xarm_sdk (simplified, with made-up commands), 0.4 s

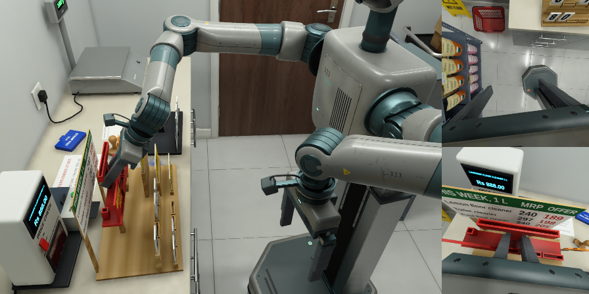R 773 -32 213, 57 -8 -82, -14 -99 0, 24. L 385 354 284, 0 0 -100, 0 -100 0, 128. Base. Camera 674 746 937, -21 -73 -64, -96 27 1
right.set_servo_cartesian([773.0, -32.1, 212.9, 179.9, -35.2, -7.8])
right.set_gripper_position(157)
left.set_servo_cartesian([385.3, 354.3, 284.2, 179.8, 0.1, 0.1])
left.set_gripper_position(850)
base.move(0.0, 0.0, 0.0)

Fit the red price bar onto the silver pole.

right.set_servo_cartesian([733.9, -124.3, 260.4, 179.8, -35.2, -8.6])
right.set_gripper_position(91)
left.set_servo_cartesian([384.9, 353.8, 284.5, 179.9, 0.0, 0.1])
base.move(0.0, 0.1, 0.0)
